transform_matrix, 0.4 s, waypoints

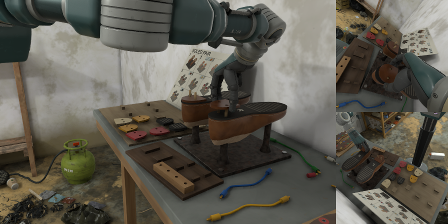R 531 -299 1009, 0 0 -100, 16 99 0, 59, tips 15 9 125, 24 82 126, 7 84 126, -10 42 58, -22 41 53. Base. Camera 51 -860 1226, 46 83 -32, 87 -49 0
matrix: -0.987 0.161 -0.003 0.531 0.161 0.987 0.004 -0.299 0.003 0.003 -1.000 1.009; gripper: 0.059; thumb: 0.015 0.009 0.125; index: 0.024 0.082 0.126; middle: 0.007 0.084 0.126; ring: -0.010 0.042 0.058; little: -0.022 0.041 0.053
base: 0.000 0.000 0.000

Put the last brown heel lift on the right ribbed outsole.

matrix: -0.985 0.170 -0.003 0.532 0.170 0.985 0.004 -0.297 0.003 0.003 -1.000 1.003; gripper: 0.044; thumb: 0.016 0.016 0.124; index: 0.023 0.079 0.126; middle: 0.007 0.081 0.125; little: -0.021 0.040 0.054
